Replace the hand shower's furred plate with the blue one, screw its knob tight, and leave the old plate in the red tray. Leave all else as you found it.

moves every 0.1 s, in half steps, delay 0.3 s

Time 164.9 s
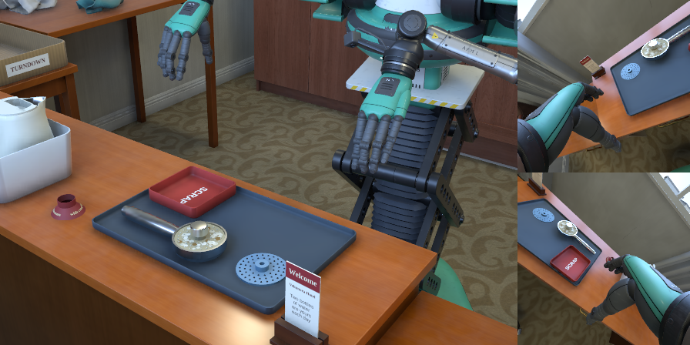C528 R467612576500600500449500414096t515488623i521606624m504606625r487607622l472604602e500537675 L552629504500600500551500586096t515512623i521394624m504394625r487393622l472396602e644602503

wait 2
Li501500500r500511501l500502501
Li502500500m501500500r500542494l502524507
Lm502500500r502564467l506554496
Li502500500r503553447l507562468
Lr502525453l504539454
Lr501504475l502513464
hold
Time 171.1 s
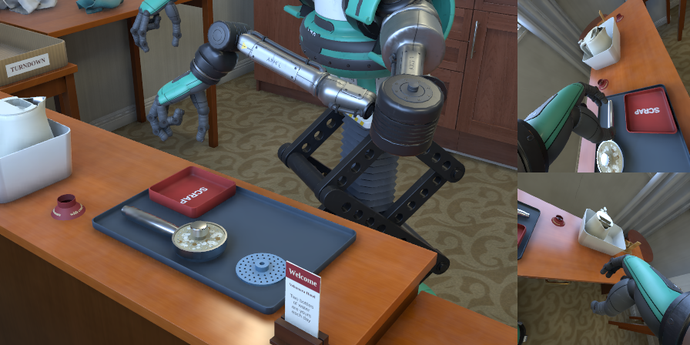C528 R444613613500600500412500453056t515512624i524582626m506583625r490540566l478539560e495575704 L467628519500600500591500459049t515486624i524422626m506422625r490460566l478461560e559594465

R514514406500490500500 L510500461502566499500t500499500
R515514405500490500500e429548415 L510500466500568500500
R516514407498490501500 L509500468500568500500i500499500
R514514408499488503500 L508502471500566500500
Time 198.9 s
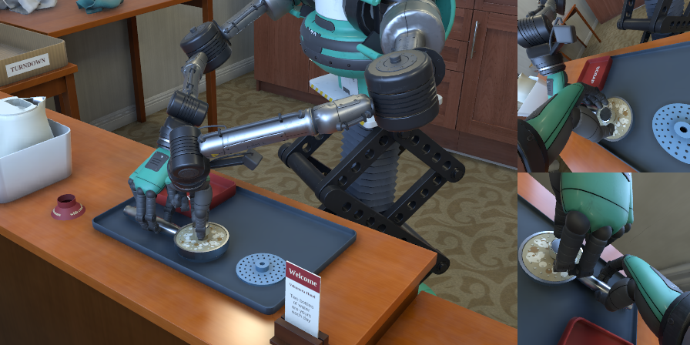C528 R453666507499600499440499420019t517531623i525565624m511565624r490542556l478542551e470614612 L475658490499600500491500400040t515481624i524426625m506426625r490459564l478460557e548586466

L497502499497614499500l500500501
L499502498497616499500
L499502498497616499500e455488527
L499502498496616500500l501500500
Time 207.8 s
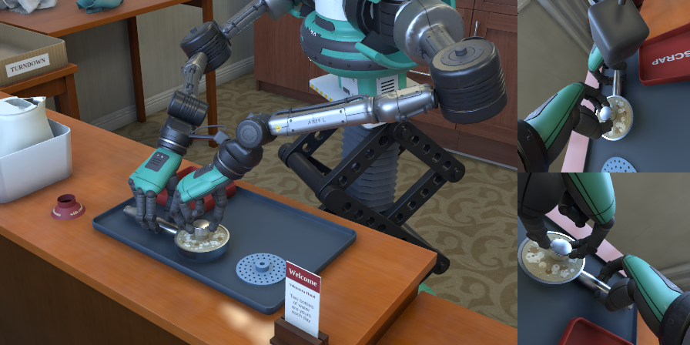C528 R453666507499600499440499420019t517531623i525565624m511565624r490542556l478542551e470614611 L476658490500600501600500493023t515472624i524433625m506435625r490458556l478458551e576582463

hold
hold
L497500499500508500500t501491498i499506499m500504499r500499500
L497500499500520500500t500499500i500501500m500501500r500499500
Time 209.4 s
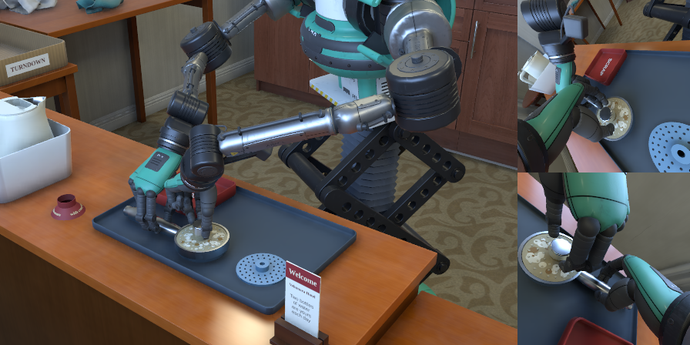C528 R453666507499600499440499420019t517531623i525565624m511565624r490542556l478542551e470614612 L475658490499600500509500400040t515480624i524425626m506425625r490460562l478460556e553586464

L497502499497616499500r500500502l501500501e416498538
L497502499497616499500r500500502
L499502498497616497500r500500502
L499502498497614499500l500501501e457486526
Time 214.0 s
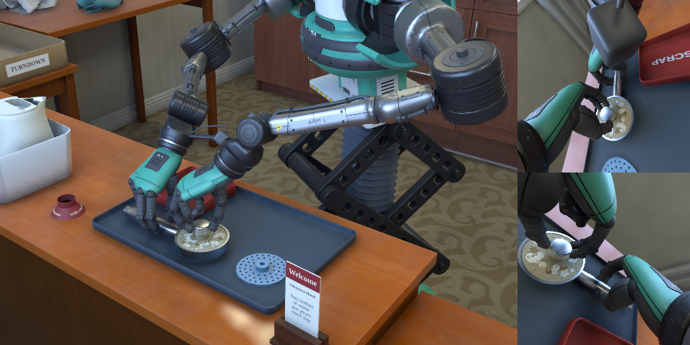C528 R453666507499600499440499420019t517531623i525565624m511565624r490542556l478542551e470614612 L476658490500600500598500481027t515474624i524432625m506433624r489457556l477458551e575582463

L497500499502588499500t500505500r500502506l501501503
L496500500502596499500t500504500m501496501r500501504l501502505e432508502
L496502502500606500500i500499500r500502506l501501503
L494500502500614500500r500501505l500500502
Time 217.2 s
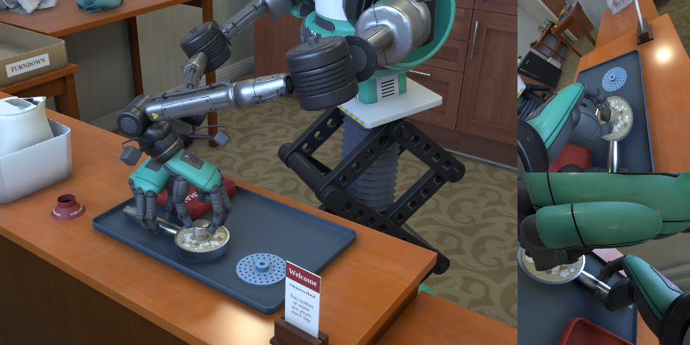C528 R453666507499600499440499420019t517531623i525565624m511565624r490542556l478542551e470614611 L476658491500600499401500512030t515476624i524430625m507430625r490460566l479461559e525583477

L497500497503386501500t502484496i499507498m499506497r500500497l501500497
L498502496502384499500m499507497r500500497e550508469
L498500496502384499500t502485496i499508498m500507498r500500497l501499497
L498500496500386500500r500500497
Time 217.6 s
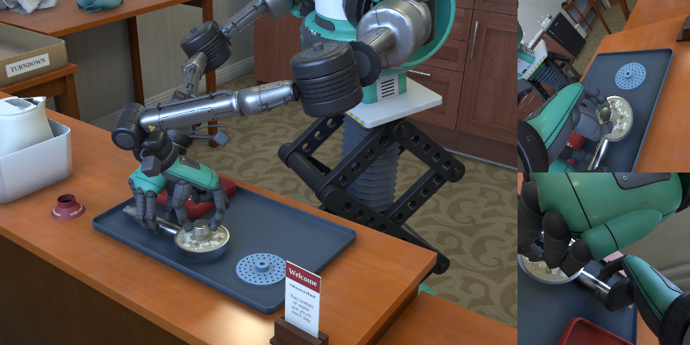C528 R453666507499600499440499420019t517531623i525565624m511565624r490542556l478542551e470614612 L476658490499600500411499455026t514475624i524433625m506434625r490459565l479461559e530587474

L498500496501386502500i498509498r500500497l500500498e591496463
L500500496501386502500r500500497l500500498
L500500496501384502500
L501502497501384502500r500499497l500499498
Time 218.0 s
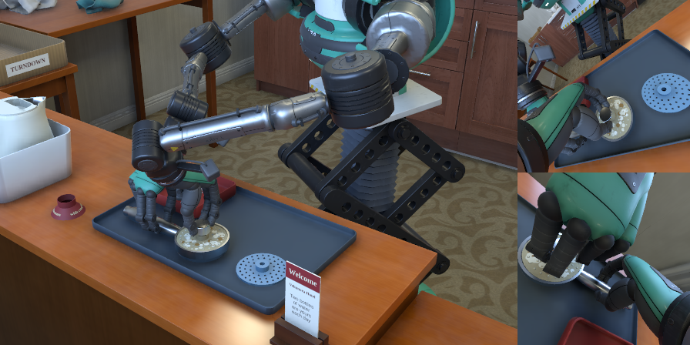C528 R453666507499600499440499420019t517531623i525565624m511565624r490542556l478542551e470614612 L475658490500600499479499402024t514473623i524433625m506435624r490460561l479460555e544587467

L501500497499388503500e599478488
L501502497499398503500
L501502497498410501500t504486497r499499499l500499498
L501502497500418500500
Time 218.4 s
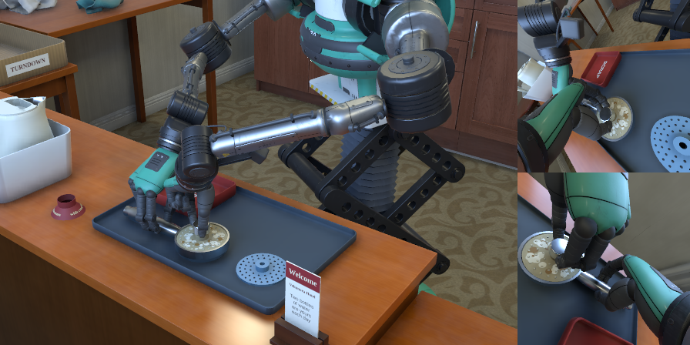C528 R453666507499600499440499420019t517531623i525565624m511565624r490542556l478542551e470614612 L475658490500600500548500412024t513473623i524433625m506435625r490459558l479459553e564584463

L501502497500422500500
L501502497498424501500r500499499
L502502499498432501500
L499502498499458503500
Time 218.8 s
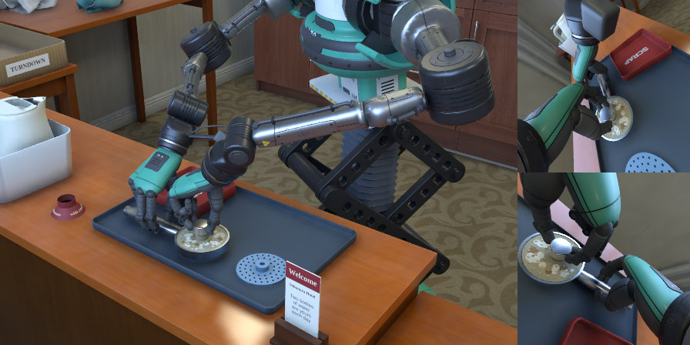C528 R453666507499600499440499420019t517531623i525565624m511565624r490542556l478542551e470614611 L476658490501600500590500457024t514473624i524433625m506435625r490458557l478458551e574582462

hold
hold
Lt501492498i499507498m500503499r500499500
L499500498499508498500t500496499i500503499m500501499
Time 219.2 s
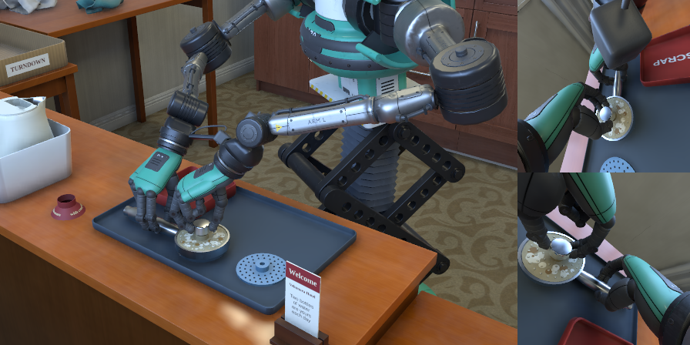C528 R453666507499600499440499420019t517531623i525565624m511565624r490542556l478542551e470614611 L476658490499600501600501493024t515473624i524433625m506435625r490458556l478458551e576582463

L499500498499520498500t499500500i499500500m500501500r500501500
L499500498499542498500t500501500i500499500m500499500r500501500
L498500501499562498500t500502500i500499500m500499500
L497502499500572500500t500502500i500499500m500498500
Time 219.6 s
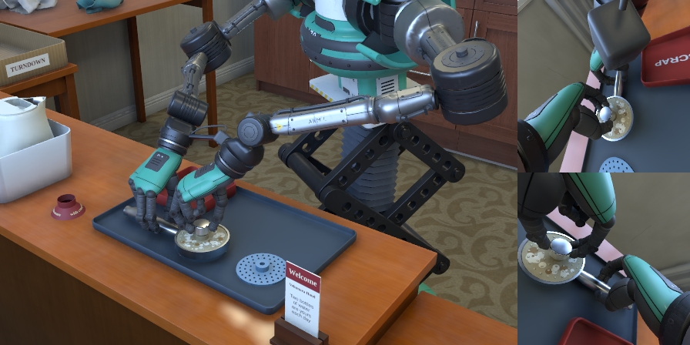C528 R453666507499600499440499420019t517531623i525565624m511565624r490542556l478542551e470614611 L476658490500600500599500488026t515473624i524431625m506434625r490457556l478458551e576582463

L497502499500580500500t500503500i500498500m500497500
L497502499502588499500t500505500i500495500m500493500r500502502l500501501
L496500502502596499500i500496500r500501506l500502505
L494500502502606499500r500500505l500502504e418510505
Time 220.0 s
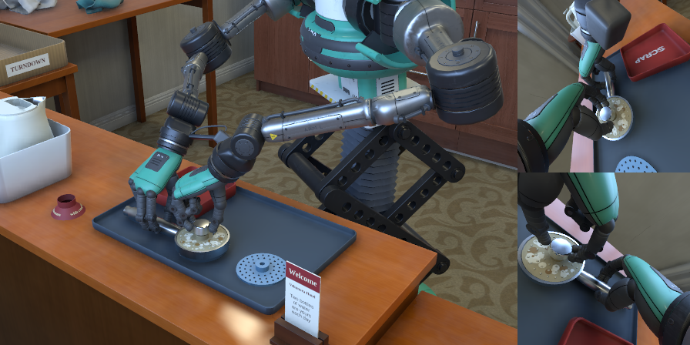C528 R453666507499600499440499420019t517531623i525565624m511565624r490542556l478542551e470614611 L476658489500600499587500451029t515475624i524430626m506432625r490458556l478458551e572582462

L496500502500614500500t500502500r500500504l501501506
L496498500500618500500r500500502
L497502499500620500500r500500502l501500504e395510528
L496502500499620498500r500500502l500500502
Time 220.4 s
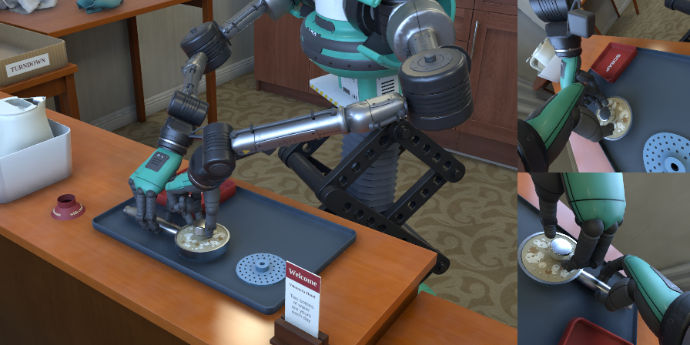C528 R453666507499600499440499420019t517531623i525565624m511565624r490542556l478542551e470614612 L476658490500600500526500404039t515480624i524426626m506425625r490459561l478461555e557585463

L497502499497620499500r500500502
L498502501497620499500r500500502e416498538
L497502499497606499500
L497500497497566497500r500501501
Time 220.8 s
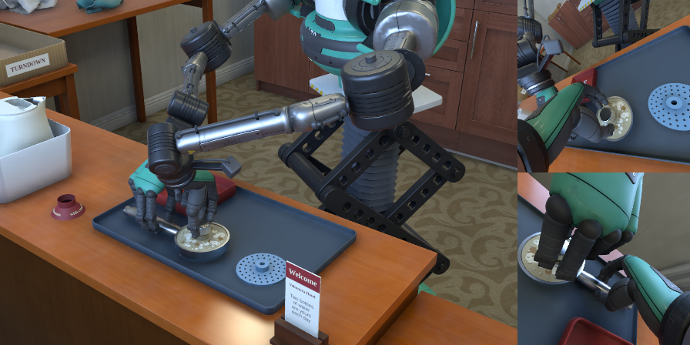C528 R453666507499600499440499420019t517531623i525565624m511565624r490542556l478542551e470614611 L475658490499600501456500410040t515480624i524426626m506425625r490459564l479461559e538587470

L498502496r500501501
hold
hold
L503502501500498500500i500502500m500501500
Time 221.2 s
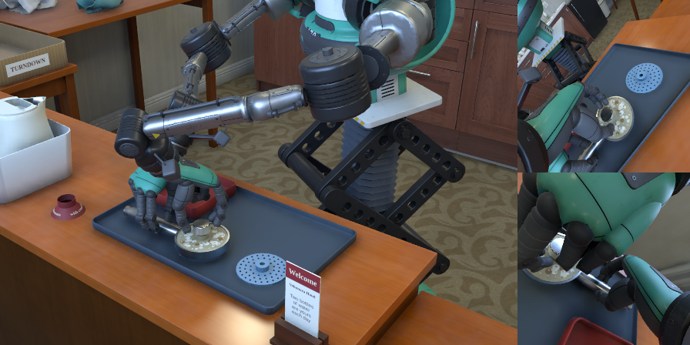C528 R453666507499600499440499420019t517531623i525565624m511565624r490542556l478542551e470614611 L475658491500600500413500451040t515481624i524426626m506425625r490460565l478461559e529586474

L505502502500496500500t500494500i500507500m500506500
L504502500500490500500t500489500i500511500m500511500
L500502500500480500500t500496500i500502500m500501500
L499502498500446500500t501491498i499501499m500501499r500499498l501500498
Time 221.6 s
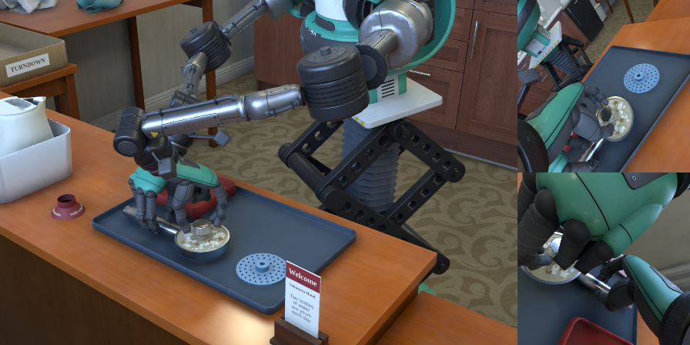C528 R453666507499600499440499420019t517531623i525565624m511565624r490542556l478542551e470614611 L476658491500600500413500451039t515480624i524426626m506426625r490460566l478461559e530586474

L499502498500408500500t502485496i499502498m500501498r500500497e553500472
L500504496502384499500t502484496m500504498l501500497
L503502497503380501500t503483496i500506498m500506498r500500497
L503502497503380501500i499506499r500500497l500500498e607492465
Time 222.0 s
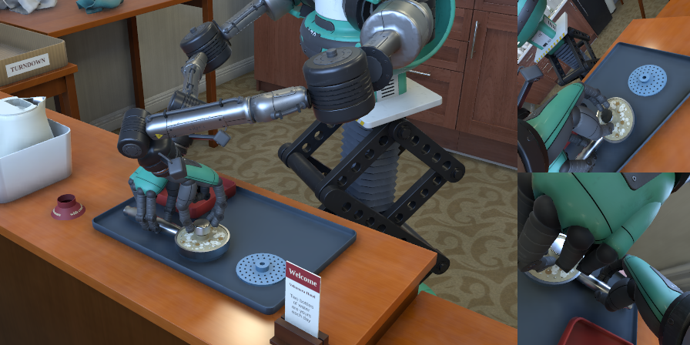C528 R453666507500600499440499420019t517531623i525565624m511565624r490542556l478542551e470614611 L476658491499600499428499430030t514477624i523432625m506431625r490460565l479461558e535587471

L504500498502378499500t505485497r500500497l500500498
L504500498502378499500t506486497i499506499m500504499r500500497l500500498
L504500498503380501500r500500497l500499498
L504500498501392502500i500507498m500505499l500499498
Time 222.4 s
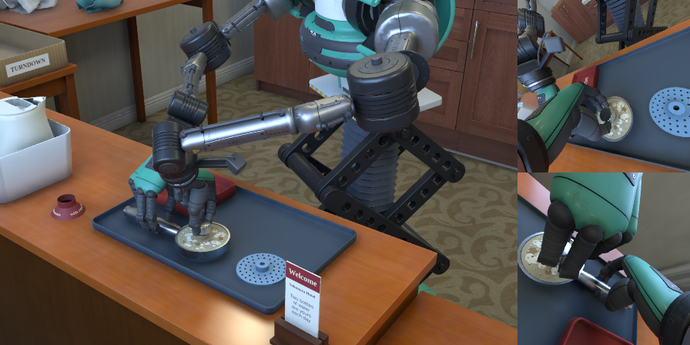C528 R453666507500600499440499420019t516531623i525565624m511565624r490542556l478542551e470614612 L476658490499600499502499400025t511473623i523434624m506434624r490460561l479460555e554585464

L504500498501404502500t506487497i499508498m500506498r500499498l500499498
L504500498501412502500
L504500498503418501500
L504500500503422501500t505489497r499499499l500499499
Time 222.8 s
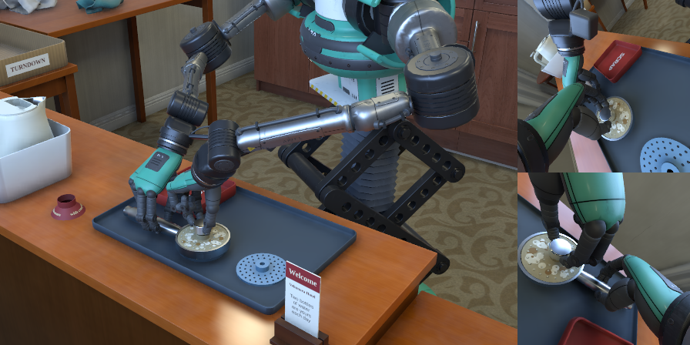C528 R453666507500600499440499420019t516531623i525565624m511565624r490542556l478542551e470614612 L476658490500600499572499431025t512472623i524432625m506432624r491460558l479460553e571583462

L502498499500428500500e515494500
L500498500500452500500
Li499511497r500499499
hold
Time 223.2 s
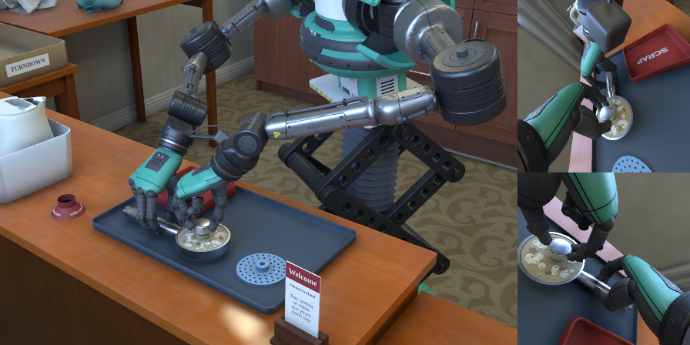C528 R453666507500600499440499420019t516531623i525565624m511565624r490542556l478542551e470614612 L477657490500600500599500485025t514471623i524431625m506432624r490459557l478458551e577582463

hold
L500502500500508500500t501495499i499506499m500503499
L500504500500520500500t499500500i499500500m500500501
L500504500500542500500t500501500i500499500m500499500
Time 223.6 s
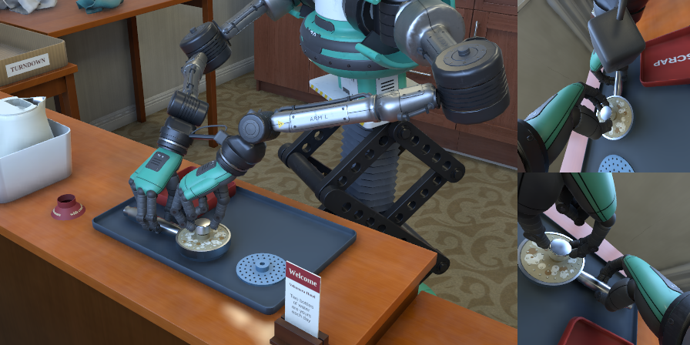C528 R453666507500600499440499420019t516531623i525565624m511565624r490542556l478542551e470614612 L477657490500600500600500493025t515471623i524431625m506433624r490458556l478458551e577582463

L499504498499560498500t500501500i500498500m500498500r500501500
L499504498502572499500t500502500i500498500m500498499
L497502499502580499500t500503500i500498500m500498500
L497502499500588500500t500504500i500497500m500497500
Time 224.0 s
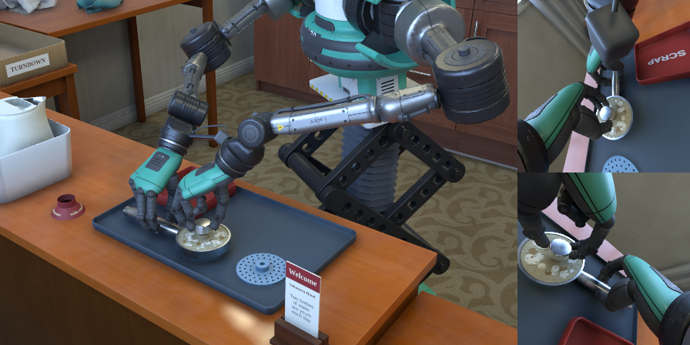C528 R453666507499600499440499420019t516531623i525565624m511565624r490542556l478542551e470614612 L477658490500600499595500469028t514473624i524428626m506431625r490458556l478458551e576582463

L496500502500596500500i500498500m500497500e437506500
L496500500502606499500
L494498500502614499500t500503500m501500500r500501502l500500502
L496502502502618499500t501503501r500501506l500501503e397514518
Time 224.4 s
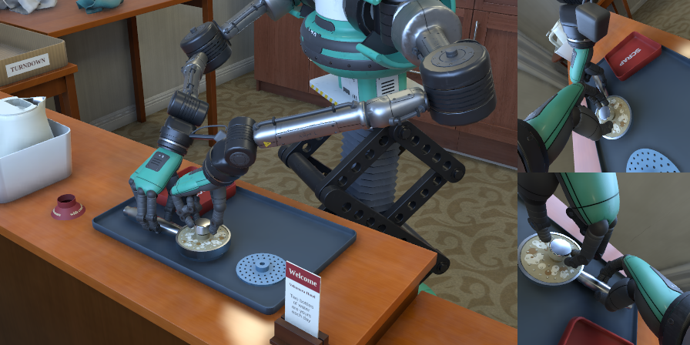C528 R453666507499600499440499420019t516531623i525565624m511565624r490542556l478542551e470614612 L477658490500600499568499427034t514476624i524426626m506428625r490459556l478458551e567583462

L496502500500606500500t501503501m500500501r500501505l501502506
L497502499499566498500
Lt500501500r500500502l500500503
Lt500501500r500500502l500500502
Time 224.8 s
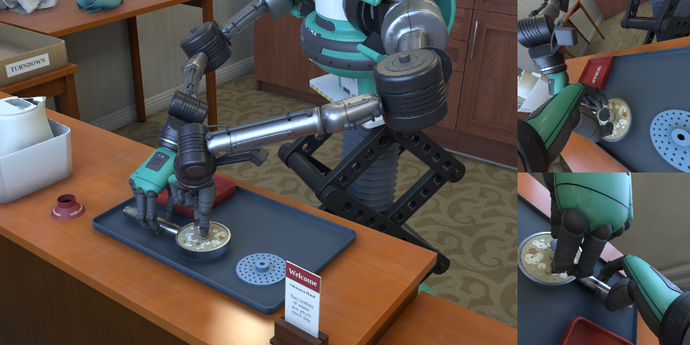C528 R453666507499600499440499420019t516531623i525565624m511565624r490542556l478542551e470614612 L477658491499600501497500400038t514479624i524426626m507427625r490460560l478459553e549585465

L498502496r500500502l500501502
Lt500499500i500502500m500502500r500500503l501501502
L495502498500498500500t500493500i500508500m500507500
L494502496500496500500t500489500i500511500m500506500
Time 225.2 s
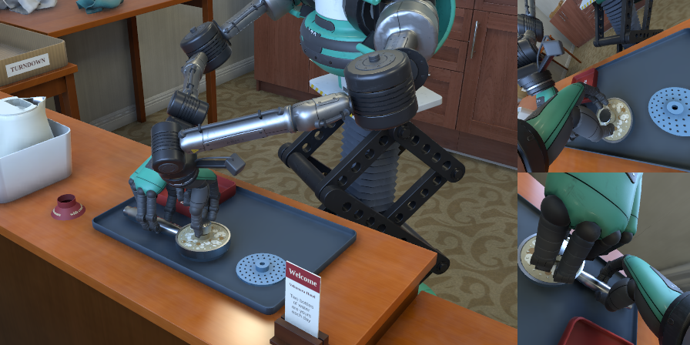C528 R453666507499600499440499420019t516531623i525565624m511565624r490542556l478542551e470614612 L477658491500600500478500403040t515480624i524426626m506426626r490460563l478460558e546586466

L494502496500492500500t500495500i500506500m500506500
L497502497500488500500t500499500
L497502499500458500500t501494498i499504498m500504498
L498504496500418500500t501487496i499507497m500506497r500500497l500500497e572488481
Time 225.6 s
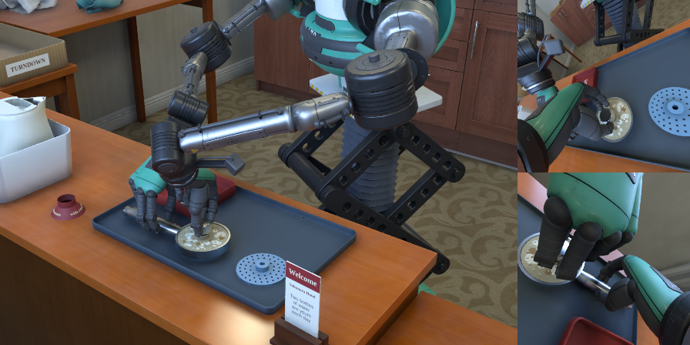C528 R453666507499600499440499420019t516531623i525565624m511565624r490542556l478542551e470614612 L476658490500600500480500402028t515475625i524433626m506432626r490460565l479461559e546586466

L500502496500390500500i499506498m500504498
L500500496501382502500t502487497i499507499m500505499r500500497
L500498496501390502500t503487497i499508498m500506498r500500497l501499498
L500498496501402502500t503486497i498509498m500507498r500500497l501499498
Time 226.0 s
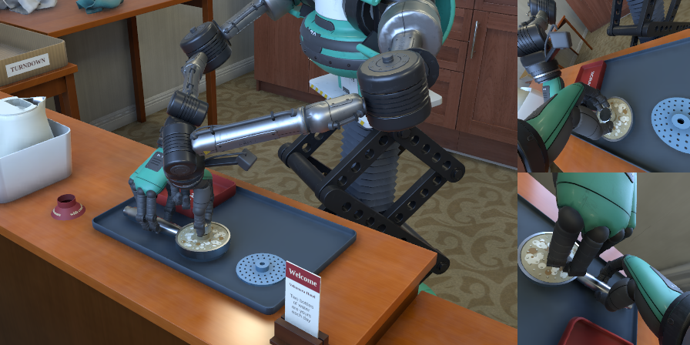C528 R453666507500600499440499420019t516531623i525565624m511565624r490542556l478542551e470614612 L476658490500600499518499402024t514473624i524434625m506434625r490460564l479461558e557584463

L498498496501412502500m500508497l501499498
L499498498501418502500r500500497l500500498
L499500498500424500500i499510497l500500498
L499500498500426500500
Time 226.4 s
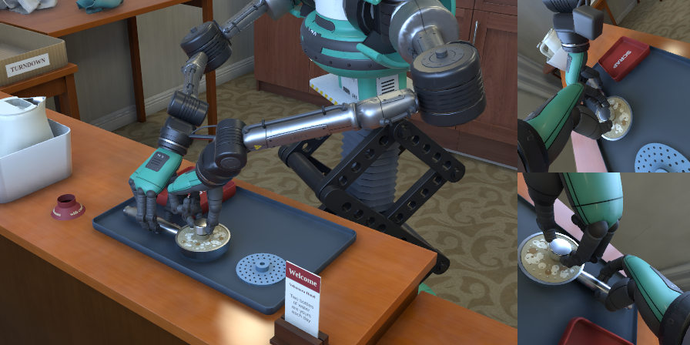C528 R453666507500600499440499420019t516531623i525565624m511565624r490542556l478542551e470614611 L476658490500600499583500444024t515472624i524433625m506433625r490460560l479460555e572582462

L498500496501442502500r500499498l500499498
L498500496501470502500
hold
Lt501491498i498507499m500504499r499499499l500499499
